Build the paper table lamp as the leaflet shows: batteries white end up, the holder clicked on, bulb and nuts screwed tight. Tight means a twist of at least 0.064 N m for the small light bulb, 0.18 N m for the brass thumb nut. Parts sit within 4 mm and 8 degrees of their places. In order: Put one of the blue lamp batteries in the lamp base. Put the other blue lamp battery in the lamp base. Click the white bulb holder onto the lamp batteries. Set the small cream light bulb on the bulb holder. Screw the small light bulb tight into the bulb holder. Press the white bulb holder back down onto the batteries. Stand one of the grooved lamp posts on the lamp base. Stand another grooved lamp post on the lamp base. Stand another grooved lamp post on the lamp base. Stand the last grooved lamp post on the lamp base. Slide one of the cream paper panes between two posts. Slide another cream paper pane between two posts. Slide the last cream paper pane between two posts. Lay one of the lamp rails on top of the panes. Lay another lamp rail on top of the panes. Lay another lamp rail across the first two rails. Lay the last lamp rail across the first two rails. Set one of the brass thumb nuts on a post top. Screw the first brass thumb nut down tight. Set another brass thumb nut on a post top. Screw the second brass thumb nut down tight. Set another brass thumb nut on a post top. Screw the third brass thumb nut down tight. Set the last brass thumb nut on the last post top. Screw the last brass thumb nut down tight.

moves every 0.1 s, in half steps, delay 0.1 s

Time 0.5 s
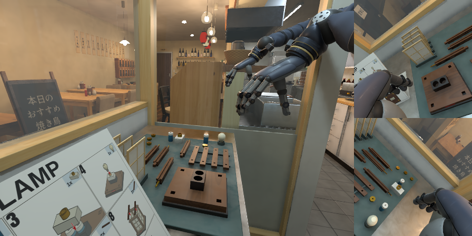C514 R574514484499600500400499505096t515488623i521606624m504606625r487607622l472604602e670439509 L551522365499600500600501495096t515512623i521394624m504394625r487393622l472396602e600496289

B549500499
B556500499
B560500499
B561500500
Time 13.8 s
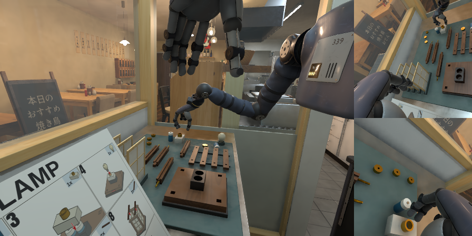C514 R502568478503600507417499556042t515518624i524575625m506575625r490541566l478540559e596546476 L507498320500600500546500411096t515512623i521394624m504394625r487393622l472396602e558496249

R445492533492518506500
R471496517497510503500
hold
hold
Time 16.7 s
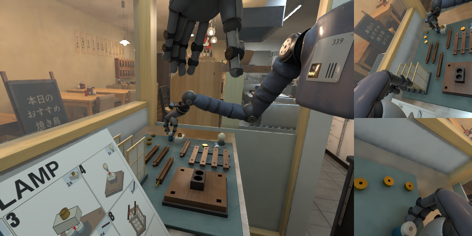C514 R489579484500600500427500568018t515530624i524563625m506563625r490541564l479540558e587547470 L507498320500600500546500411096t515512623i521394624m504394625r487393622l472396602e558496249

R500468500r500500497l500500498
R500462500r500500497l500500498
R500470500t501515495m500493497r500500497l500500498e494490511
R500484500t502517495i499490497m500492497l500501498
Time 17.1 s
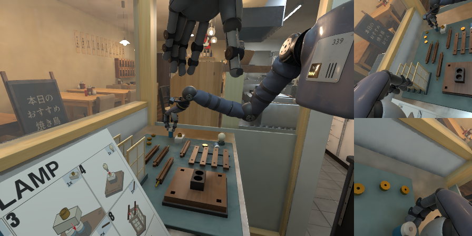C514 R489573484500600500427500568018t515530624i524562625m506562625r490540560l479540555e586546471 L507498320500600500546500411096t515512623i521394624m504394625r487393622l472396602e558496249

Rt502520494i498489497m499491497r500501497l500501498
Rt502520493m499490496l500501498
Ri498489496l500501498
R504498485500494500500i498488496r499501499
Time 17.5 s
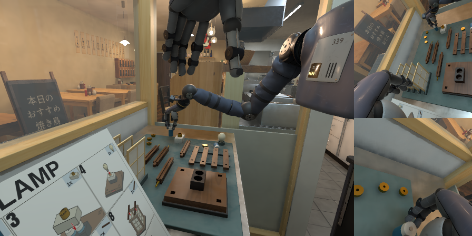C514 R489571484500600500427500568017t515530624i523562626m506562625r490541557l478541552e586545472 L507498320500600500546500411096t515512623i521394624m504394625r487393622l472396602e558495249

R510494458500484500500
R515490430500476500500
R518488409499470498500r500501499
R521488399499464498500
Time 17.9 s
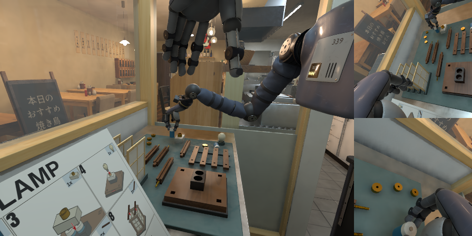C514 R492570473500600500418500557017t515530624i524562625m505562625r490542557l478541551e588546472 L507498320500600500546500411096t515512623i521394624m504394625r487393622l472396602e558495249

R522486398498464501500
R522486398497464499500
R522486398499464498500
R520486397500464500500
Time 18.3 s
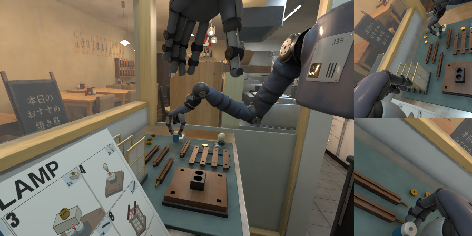C514 R497567450501600500405500532017t515530624i524562625m506562625r490543556l478541551e590548469 L507498320500600500546500411096t515512623i521394624m504394625r487393622l472396602e558495249

R520486397500464500500
R522486398499464498500e484502488
R522486398497464499500
R521486399497462499500
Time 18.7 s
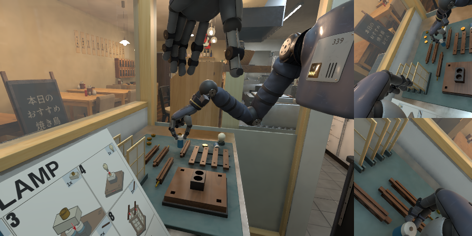C514 R502564427501600501400501505017t515530624i524562625m505562625r490543556l478541551e588550465 L507498320500600500546500411096t515512623i521394624m504394625r487393622l472396602e558495249

R521486399499464498500
R522486396499464498500
R522486396497464499500
R522484398498464501500
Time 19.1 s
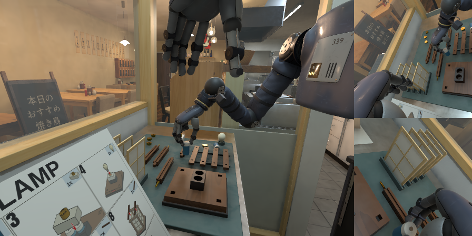C514 R506561405502600501403502477017t515530624i524562625m506562625r490543556l478541551e582551459 L507498320500600500546500411096t515512623i521394624m504394625r487393622l472396602e558495249

R523486400500464500500
R521488401499464498500
R521488399497464499500
R517502416498470501500e464488479
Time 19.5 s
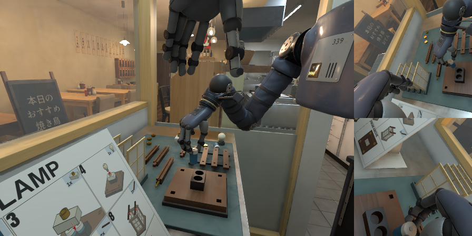C514 R511558382502600501413502451017t515530624i524562625m505562625r490543556l478541551e574551449 L507498320500600500546500411096t515512623i521394624m504394625r487393622l472396602e558495249

R510526449500482500500e482490504
R506532480e501498508
R503516497497498499500e507502506
R501504502
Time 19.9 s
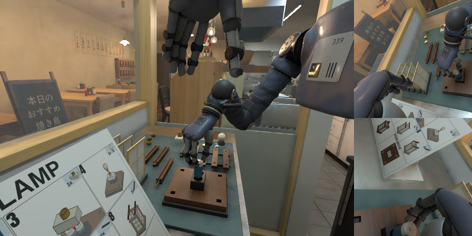C514 R513563372502600501419502441017t515530624i524562625m505562625r490543556l478541551e570550446 L507498320500600500546500411096t515512623i521394624m504394625r487393622l472396602e558495249

hold
hold
R501504502499502503500
R502510504497502503500
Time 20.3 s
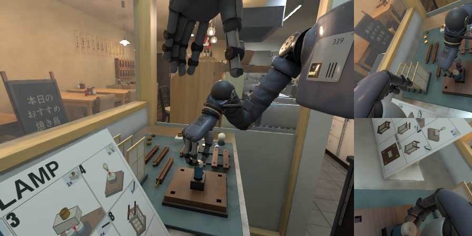C514 R513563372502600500419501441017t515530624i524562625m505562625r490543556l478541551e571550447 L507498320500600500546500411096t515512623i521394624m504394625r487393622l472396602e558495249

R502510504
R501508502
R500508500
R500508500 L500500500
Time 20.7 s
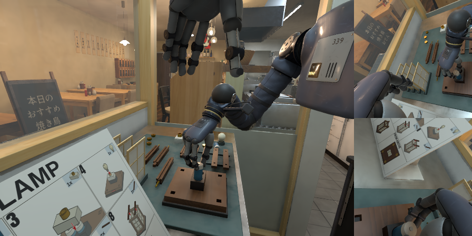C514 R514565372500600499419500441017t515530624i524562625m506562625r490543556l478541551e573551448 L507498320500600500546500411096t515512623i521394624m504394625r487393622l472396602e558495249

R500504500
hold
hold
R500514500
R500528500
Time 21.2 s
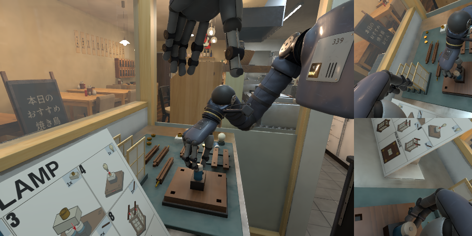C514 R513566372501600499419500441017t515530624i524562625m505562625r490543556l478541551e573551448 L507498320500600500546500411096t515512623i521394624m504394625r487393622l472396602e558495249

R500528500
R500520500
hold
R500502500
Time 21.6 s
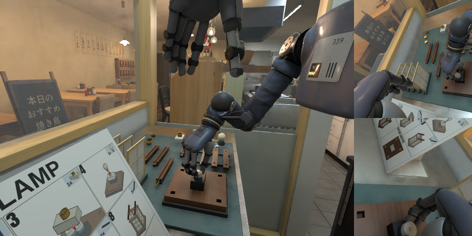C514 R513572372501600499419500441017t515530624i524562625m505562625r490543556l478541551e576552449 L507498320500600500546500411096t515512623i521394624m504394625r487393622l472396602e558495249

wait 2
Rt500510497i499494498m500495498
Rt500501500i500499500m500499500
Rt500499500i500502500m500502500
Rt500498500i500503500m500503500
Rt500497500i500504500m500504500
Rt500493500i500509500m500509500r500499502l500499501
Ri500507500r500497503l500499504
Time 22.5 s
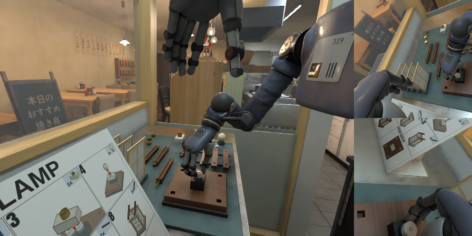C514 R513572372501600499419500441023t515527624i524565626m505565625r490543556l478541551e576552449 L507498320500600500546500411096t515512623i521394624m504394625r487393622l472396602e558495249

Rt500496500m501505500r500498506l500499503
Rt500499500r500499504l501499505
Rr500500503l501499504
Rr500500502l501499504
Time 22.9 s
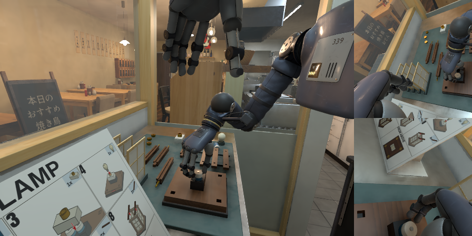C514 R513572372501600499419500441036t515521624i524572626m506572625r490540561l478540555e576552449 L507498320500600500546500411096t515512623i521394624m504394625r487393622l472396602e558495249

Rr500500502l500500502
R502486505501502502500r500500502l500500502
R507464515503504503500r500500502
R516462537508508503500r500500502
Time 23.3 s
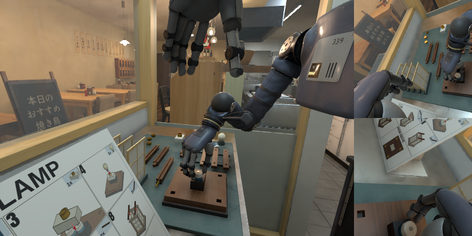C514 R514571373500600499419500442036t515521624i524572626m506572625r490540564l478539559e576552449 L507498320500600500546500411096t515512623i521394624m504394625r487393622l472396602e558495249

R528482568515514504500
R535502589521520504500
R540510596522522505500
R540512596522522505500
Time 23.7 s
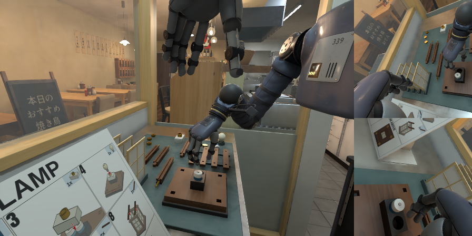C514 R519566386497599510413503451036t515521624i524572626m506572625r490540566l479539560e580551456 L507498320500600500546500411096t515512623i521394624m504394625r487393622l472396602e558495249

R538514595524522505500
R537514593525522506500
R538514595523522507500
R539514597522522505500e548474558
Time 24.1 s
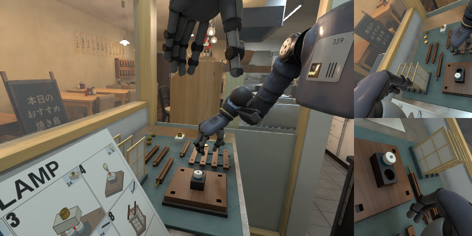C514 R527569408495596527406505467036t515521624i524572626m506572625r490540566l479539560e591549468 L507498320500600500546500411096t515512623i521394624m504394625r487393622l472396602e558495249

R538514595524522505500e545470557
R538514595524522505500e547468551
R538514595522522505500e549464551
R537514593522522505500e547460547
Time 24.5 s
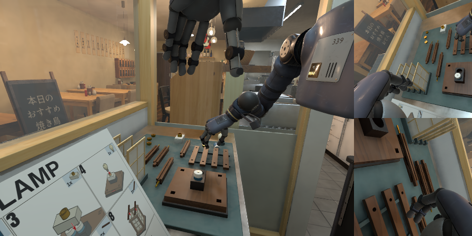C514 R536572430497590543401505484036t515521624i524572626m506572625r490540566l479539560e602542481 L507498320500600500546500411096t515512623i521394624m504394625r487393622l472396602e558495249

R537514593522520505500e544456544
R534512586522518505500e537460538
R526510567518516505500e526468528
R517506543512510501500
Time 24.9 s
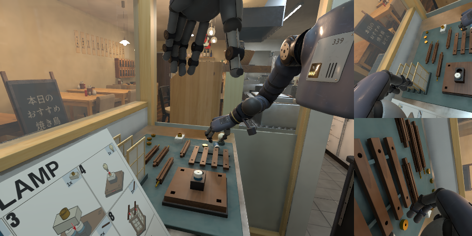C514 R544574451501582558400501500036t515521624i524572626m506572625r490540566l479539560e612533491 L507498320500600500546500411096t515512623i521394624m504394625r487393622l472396602e558496249

R508504518504504500500
hold
hold
R498526496i500499500
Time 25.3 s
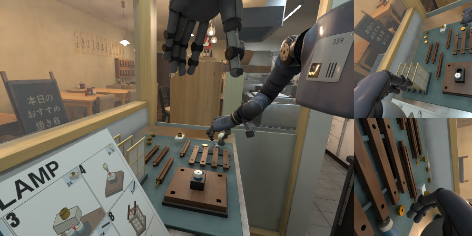C514 R546575457503579561400500505036t515521624i524572626m506572625r490540566l479539560e614530494 L507498320500600500546500411096t515512623i521394624m504394625r487393622l472396602e558495249

R499550492500502500500t501505500i500497500m500498500l500500499
R499556494t500502500i500498500m500499500
R499548498t500505499i500497499m500498499
R500528500t500499500i500501500m500500501l501500500
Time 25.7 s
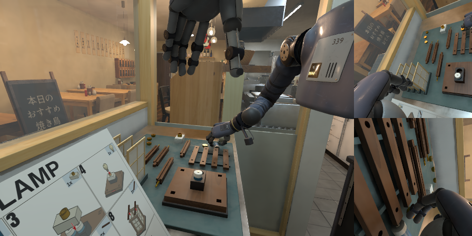C514 R546584456503579561400500506032t515524624i524570626m506571625r490540566l478539559e615533491 L507498320500600500546500411096t515512623i521394624m504394625r487393622l472396602e558495249

R502510499i500501500
Rm500500501
Ri501502501
Ri501502500
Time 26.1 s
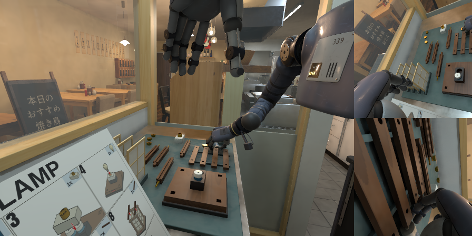C514 R546587456503579561400499506032t515524624i523569625m506571626r490540566l479539559e615534490 L507498320500600500546500411096t515512623i521394624m504394625r487393622l472396602e558495249

hold
Ri502503500
R503502503501504497500i502503501
R505500506500508496500
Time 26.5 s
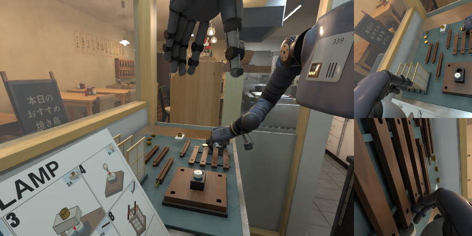C514 R546587456503579561400499506032t515523624i523570625m506571626r490540566l479539559e616534490 L507498320500600500546500411096t515512623i521394624m504394625r487393622l472396602e558495249

Ri501503501
R502504505
hold
Ri500501501
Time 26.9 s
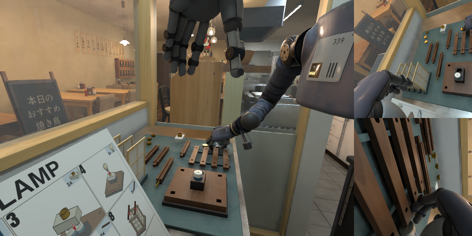C514 R547587456506579561400500509033t515523624i524572625m506571626r490540566l479539559e615535489 L507498320500600500546500411096t515512623i521394624m504394625r487393622l472396602e558495249

Rt500503500i500497500m500495499
Rt500504500i500495500m500494499
Ri500494500m500494500
Rt500503500m500495500
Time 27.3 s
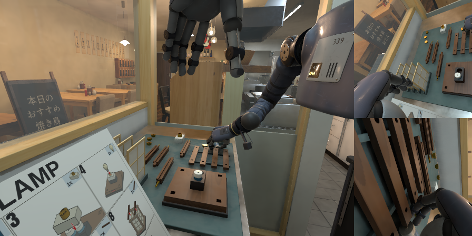C514 R547587456505579561400500509027t515526624i524570626m506566625r490540566l479539559e615534489 L507498320500600500546500411096t515512623i521394624m504394625r487393622l472396602e558495249

Rt500503500i499493499m500495500
Rt500499500i499492499m500500499
hold
Ri500495500
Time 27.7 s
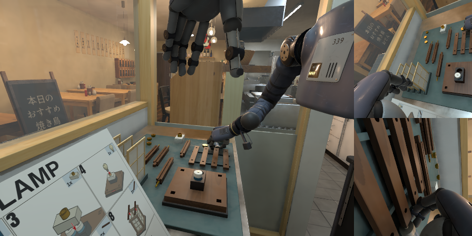C514 R547587456506579561400500509023t515526624i523565625m507564625r490540566l479539559e615534489 L507498320500600500546500411096t515512623i521394624m504394625r487393622l472396602e558495249

Ri500494500
Rm500501501
Rt500504499i500496498m500499500
Rt501513497i499493497m500495498r500501498l500500498
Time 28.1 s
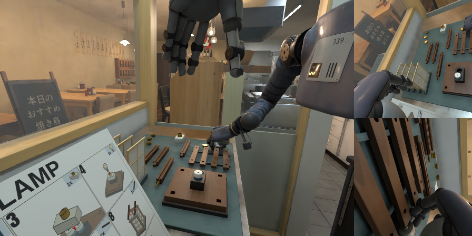C514 R546586456506579561400500509024t515525624i524563626m507565625r490540566l479539559e615534489 L507498320500600500546500411096t515512623i521394624m504394625r487393622l472396602e558495249

Rt502520495i499489496m499491497r500500497
Rt502520494i498487496m499492497r500500497l500500497
R504502500m499491497r500500497
R503492501i498486495r500500497l501501498
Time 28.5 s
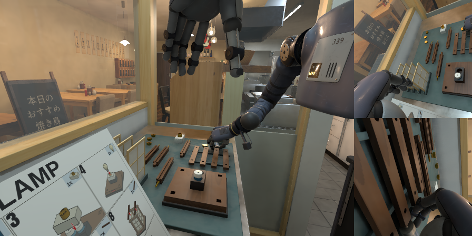C514 R547587456506579561400500509019t515529624i524564626m506563625r490540563l479539557e615534489 L507498320500600500546500411096t515512623i521394624m504394625r487393622l472396602e558495249

R503478503r500500497l501501498
R501464502t501513497i499490497m500495498r500500497l500501498
R500464500l500500498
R499478498r500501497l500500498
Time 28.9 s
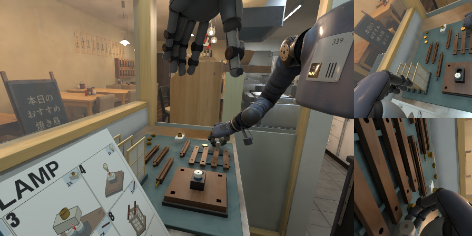C514 R547581457506579561400501509019t515528624i524562625m506562624r490540559l479540554e615533490 L507498320500600500546500411096t515512623i521394624m504394625r487393622l472396602e558495249

R500492500t501516495i498490497m500494498l500501498
Rt501519494i498489496m500494497
Rt502521493i498488496m500492497r499501499l500501499
R498498496498500501500
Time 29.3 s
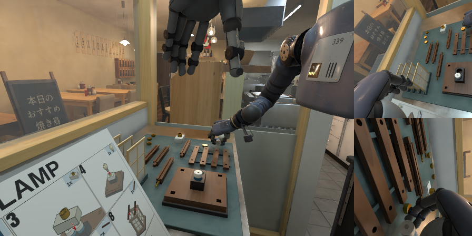C514 R547580457506579561400501509019t514529624i524562625m506562625r490541557l478541552e615533491 L507498320500600500546500411096t515512623i521394624m504394625r487393622l472396602e558495249

R490492478487500501500t503520494r500501499
R480486461476498500500r500502499e485508496
R477482449469496499500e480510494
R476480445467496499500e483512490
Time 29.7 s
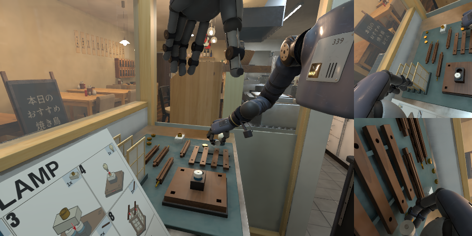C514 R544578450506586551400502508019t515529624i524562625m506562625r490543556l478542551e613534490 L507498320500600500546500411096t515512623i521394624m504394625r487393622l472396602e558495249

R475480443465498500500e484514488
R473482444465498500500
R475482443465496500500
R473480444465496500500
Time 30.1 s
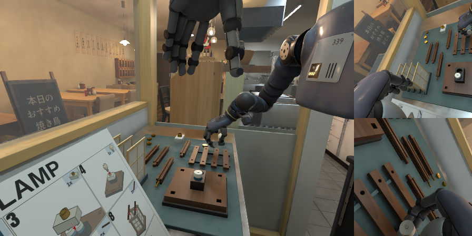C514 R538574437505596527400504505019t515529624i524562625m506562625r490543556l478542551e609537487 L507498320500600500546500411096t515512623i521394624m504394625r487393622l472396602e558496249

R474482446465498500500
R474482446465498500500
R476482445465496500500
R475484443465496500500
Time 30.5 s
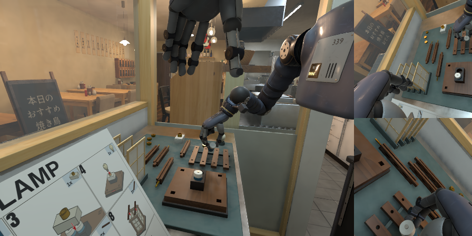C514 R533570423505600501400505501019t515529624i524562625m506562625r490543556l478542551e606541483 L507498320500600500546500411096t515512623i521394624m504394625r487393622l472396602e558496249

R473484444465498500500
R474484446465498500500
R474484446465496500500
R476484445465496500500
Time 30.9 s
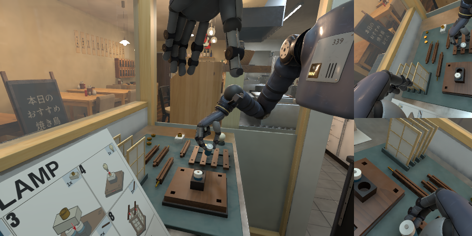C514 R527567410506597475400505497019t515529624i524562625m506562625r490543556l478542551e603545478 L507498320500600500546500411096t515512623i521394624m504394625r487393622l472396602e558496249

R476486445465498500500
R473486444463498501500
R473486444463496501500
R475486443465496500500t504520493i497488496m500491496
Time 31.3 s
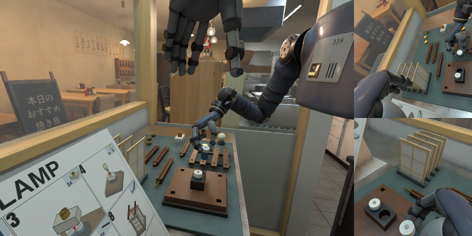C514 R521563396507586449400504493019t515529624i524562625m506562625r490543556l478542551e601549472 L507498320500600500546500411096t515512623i521394624m504394625r487393622l472396602e558496249

R475488443465498500500
R476494447467498499500
R483516462476498500500
R489532476485498500500
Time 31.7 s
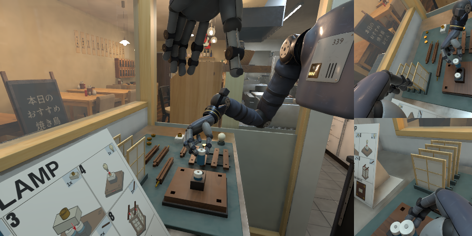C514 R516561384509571430401502490019t516529624i523563625m507562625r490543556l478542551e598552465 L507498320500600500546500411096t515512623i521394624m504394625r487393622l472396602e558496249

R496524491
R499508498
R500502500500502500500
hold
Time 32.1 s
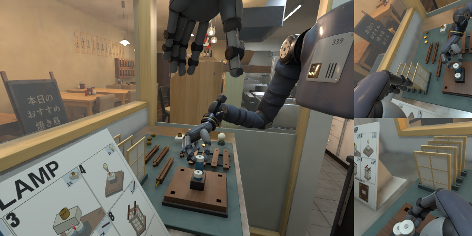C514 R515565381509567427401502489019t516529624i523563626m507562625r490543556l478542551e599553463 L507498320500600500546500411096t515512623i521394624m504394625r487393622l472396602e558496249

hold
R503500501
R504502500499498503500
R503504501
R501506502
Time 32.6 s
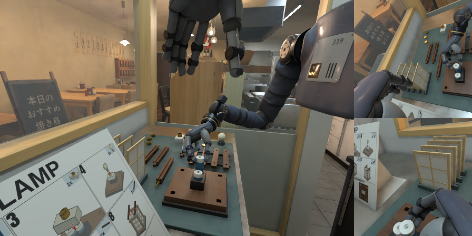C514 R515566381509567427401501489019t516529624i523563626m507562625r490543556l478542551e600553463 L507498320500600500546500411096t515512623i521394624m504394625r487393622l472396602e558496249

R500508500
R500508500
R500508500
R501508502
